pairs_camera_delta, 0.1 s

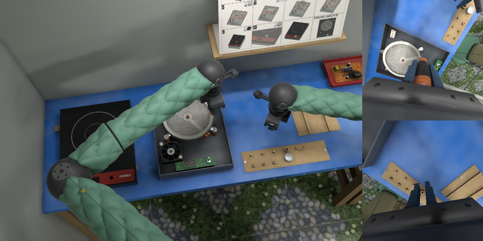R 337 17 1437, 5 46 89, 45 -80 39, 14. L 112 -47 1342, 12 45 89, 32 83 -46, 29. Base. Camera 1415, -5 -46 -89

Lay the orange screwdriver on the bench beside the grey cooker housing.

R: position x=+0 y=+0 z=+1 rotation rx=-0.1 ry=+0.0 rz=+0.0 | L: position x=-10 y=+5 z=+0 rotation rx=-0.9 ry=+0.1 rz=-9.0 grip=-29 | base forward=+0 left=+0 turn_left=+0.0
